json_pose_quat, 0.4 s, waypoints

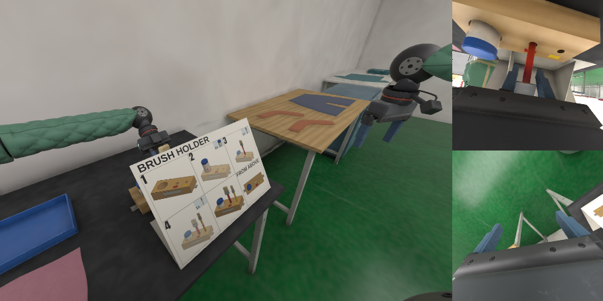R 456 -583 250, 0 0 -100, 0 100 0, 110. L 694 55 117, -65 -36 -67, 49 -87 0, 35. Base. Camera 145 -27 506, 81 -22 -55, -27 -96 0
{"right": {"position": [0.456, -0.583, 0.250], "rotation": [0.001, 0.000, -1.000, -0.001], "gripper": 0.110}, "left": {"position": [0.694, 0.055, 0.117], "rotation": [0.103, 0.885, 0.228, -0.392], "gripper": 0.035}, "base": [0.000, 0.000, 0.000]}

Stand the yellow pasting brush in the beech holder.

{"left": {"position": [0.744, 0.057, 0.147], "rotation": [0.091, 0.906, 0.234, -0.341], "gripper": 0.042}}
